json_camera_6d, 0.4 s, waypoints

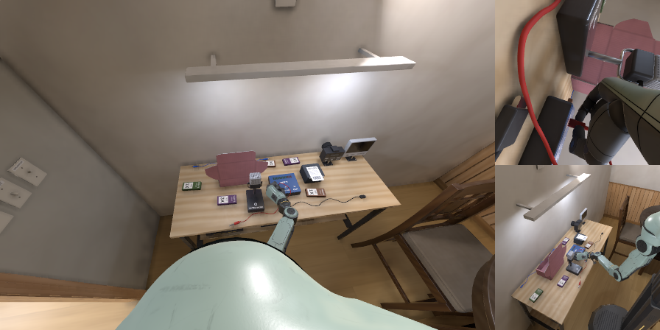R 190 134 1041, 41 -38 83, -89 -38 27, 0, tips 19 42 128, 24 68 132, 8 54 76, -14 52 67. Base. Camera 947, 0 -64 -77
{"arm": {"position": [0.190, 0.134, 1.041], "rotation": [-0.210, 0.845, 0.492, -0.887, -0.376, 0.267], "gripper": 0.000, "thumb": [0.019, 0.042, 0.128], "index": [0.024, 0.068, 0.132], "middle": [0.008, 0.054, 0.076], "ring": [-0.014, 0.052, 0.067]}, "base": [0.000, 0.000, 0.000]}

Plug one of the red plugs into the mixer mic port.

{"arm": {"position": [0.190, 0.135, 1.039], "rotation": [-0.210, 0.849, 0.485, -0.887, -0.374, 0.269], "gripper": 0.000, "thumb": [0.019, 0.041, 0.128], "index": [0.024, 0.070, 0.132], "middle": [0.008, 0.054, 0.076], "ring": [-0.014, 0.052, 0.067]}, "base": [0.000, 0.000, 0.000]}
